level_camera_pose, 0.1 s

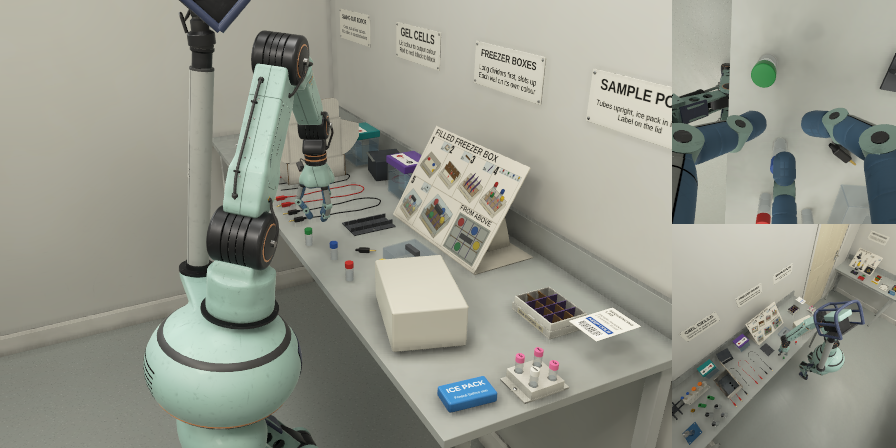R -75 708 1559, 0 100 -1, 100 0 4, 31, tips 0 -23 146, 20 12 146, -20 12 147. Base. Camera 813, -2 43 90, 100 4 0
R481677640500600499600500504031t500500500i500500500m500500500 B500500500

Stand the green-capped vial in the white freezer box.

R475680644499600499600501510031
